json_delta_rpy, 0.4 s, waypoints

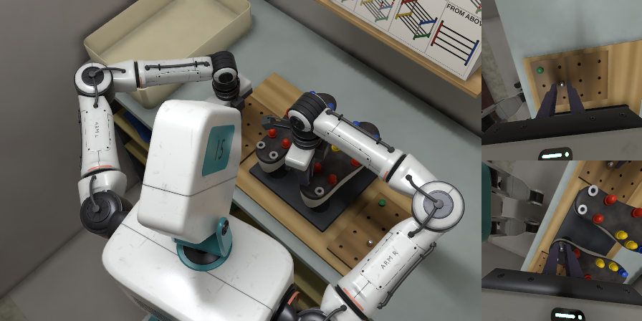R 392 -40 186, 0 0 -100, 100 10 0, 16. L 492 236 65, 0 0 -100, 97 -24 0, 25. Base. Camera -190 -328 1344, 40 33 -85, 52 -85 -8

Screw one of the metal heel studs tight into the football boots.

{"right": {"position": {"x": 0.1, "y": 0.8, "z": -2.5}, "rotation": {"roll": -0.1, "pitch": 0.0, "yaw": -51.2}, "grip": 0.00}, "left": {"position": {"x": 0.4, "y": 0.2, "z": -0.3}, "rotation": {"roll": 0.0, "pitch": 0.1, "yaw": 0.8}}}
